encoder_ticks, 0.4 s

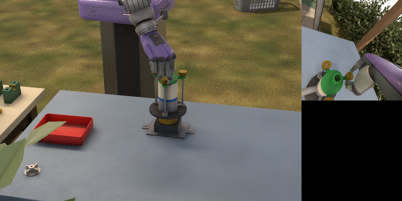R joints -31 90 112 16 -58 -27, 605 408 1002, -2 -1 -100, 59 81 -2, 9, tips 15 29 122, 15 71 123, 6 35 84, -9 30 76, -17 32 67. Torso joints 702. Base. Camera 1735 777 1561, -83 -30 -47, -33 94 -2
1691,3075,112,2233,1392,1740,9,15,29,122,15,71,123,6,35,84,-9,30,76,-17,32,67,702,0,0,2048

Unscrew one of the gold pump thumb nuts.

1647,3075,96,2038,1443,2064,0,15,33,121,15,68,122,6,36,86,-9,32,78,-18,32,71,702,0,0,2048
